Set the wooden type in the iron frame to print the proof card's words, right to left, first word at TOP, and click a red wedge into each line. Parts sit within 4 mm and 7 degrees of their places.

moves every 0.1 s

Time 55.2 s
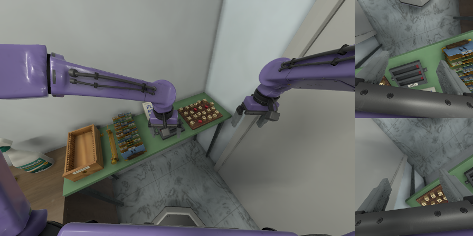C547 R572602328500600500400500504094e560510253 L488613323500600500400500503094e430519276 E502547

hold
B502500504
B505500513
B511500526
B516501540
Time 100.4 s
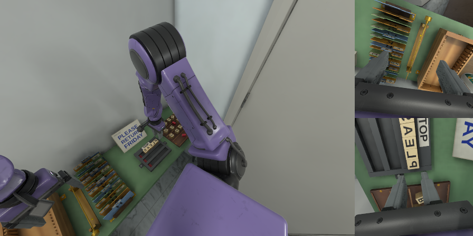C546 R474652356500600500420500559030e491526314 L414613266500600500447500415094e425520192 E442546

R543500549500497500500
R542502546500497500500
R539504543501496500500
R531505534
R521505524
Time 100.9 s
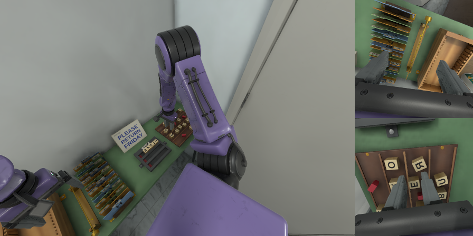C546 R488654372500600500417500556030e500529326 L414613266500600500447500415094e425520192 E442546

R512503514
hold
hold
hold
hold
R500506500
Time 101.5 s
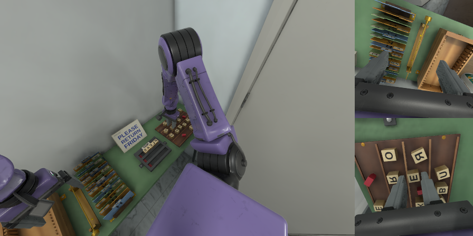C546 R491654375500600500417500556030e502530329 L414613266500600500447500415094e425520192 E442546

R500511499
R500515499
R499514500500499500500
R499511500
R499508500
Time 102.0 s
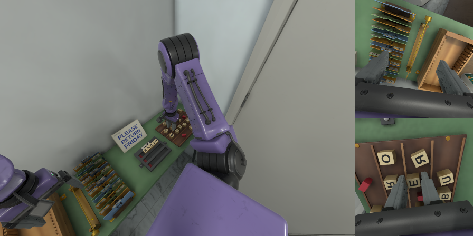C546 R491660375500600500416500555030e501533331 L414613266500600500447500415094e425520192 E442546

R500505500500500500500
hold
hold
hold
R500500500500500500483
hold
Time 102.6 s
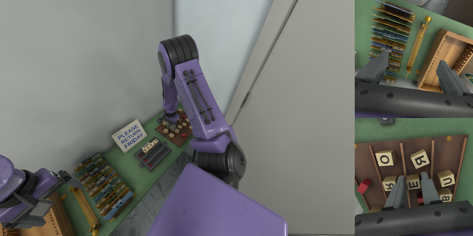C546 R491660375500600500417500555023e501534332 L414613266500600500447500415094e425520192 E442546

hold
hold
R500497500
R500492500
R500486500
R500479499
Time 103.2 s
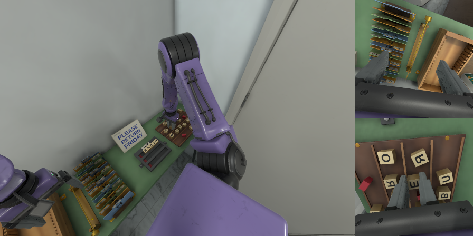C546 R491659375500600500417500555023e501533331 L414613266500600500447500415094e425520192 E442546

R498477496
R494479492500501500500
R485484482
R474490471500502500500
R464494459500503500500
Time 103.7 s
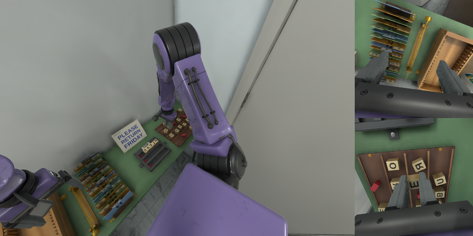C546 R485651369500600500417500556023e499527324 L414613266500600500447500415094e425520192 E442546

R458498451500503500500
R455499446499503500500
R454500445499503500500
R453500445499504500500
R452500445
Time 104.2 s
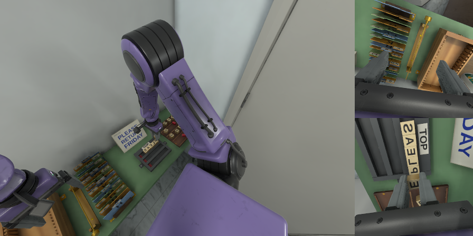C546 R467650348501600500420500560023e489525309 L414613266500600500447500415094e425520192 E442546

R453502445500504500500
R455505447
R462508455499503501500
R472508466499502501500e490506486
R482506479e496504496
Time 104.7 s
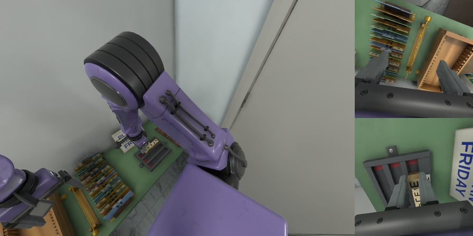C546 R452653330501600500423500563023e481527295 L414613266500600500447500415094e425520193 E442546

R490503489e499501500
Re500500501
hold
hold
hold
R501505501500501500500
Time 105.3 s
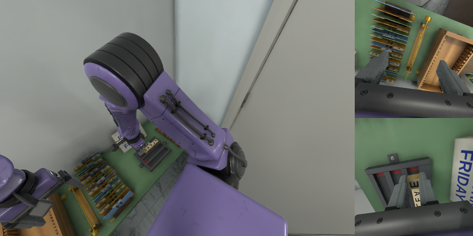C546 R450653328500600500423500564023e481527295 L414613266500600500447500415094e425520192 E442546

R501510501
R501515501
R501516501
R501515501
R502513502
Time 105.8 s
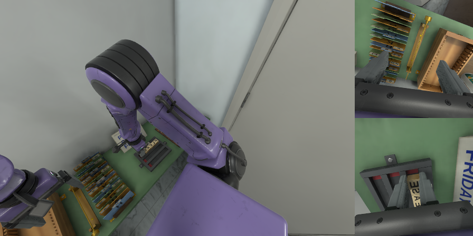C546 R450658328500600500423500564023e478530298 L414613266500600500447500415094e425520192 E442546

R502509503
R503507504
hold
R501502503500500500510
R500501501500500500507
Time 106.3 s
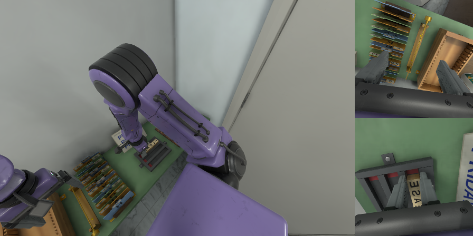C546 R451661330500600500423500564033e477532300 L414613266500600500447500415094e425520192 E442546

R500500501
R501496500
R501491501
R504485505
R509481511500499500500
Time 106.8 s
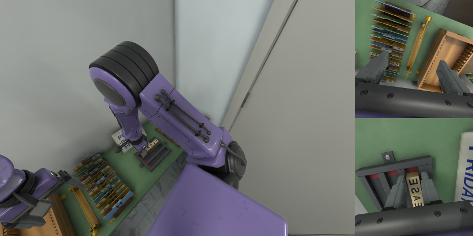C546 R451659330500600500423500564030e479530300 L414613266500600500447500415094e425520192 E442546

R518481523500498500500
R527484535500497500500
R534489545500496500500
R539493550500496499500
R541497553500496499500
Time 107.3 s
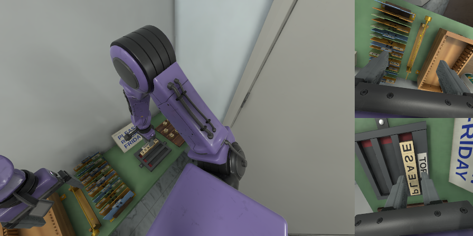C546 R462653344500600500421500561030e486526307 L414613266500600500447500415094e425520192 E442546

R542498554500496499500
R542500554500496500500
R543500554501496500500
R542500555501496500500
R542500554501496500500
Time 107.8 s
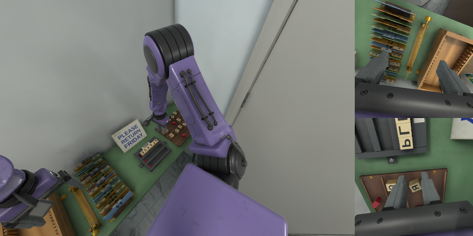C546 R478652365500600500417500556030e496528322 L414613266500600500447500415094e425520192 E442546

R540502552500496499500
R538504548500497499500
R530505538501497499500
R522505527501498500500
R512504515
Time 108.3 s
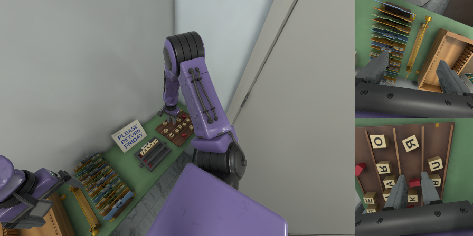C546 R491654382500600500415500553030e505532333 L414613266500600500447500415094e425520192 E442546

hold
R501500502
hold
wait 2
R500500500
R500501500
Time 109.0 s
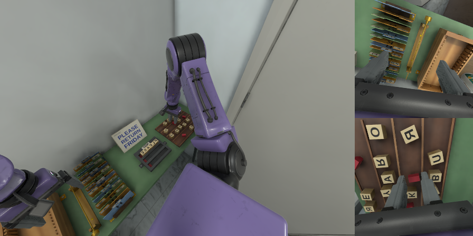C546 R494654385500600500415500552030e506533334 L414613266500600500447500415094e425520192 E442546

R500506500
R500511500500499500500
R500514500
R500514500
R500511500
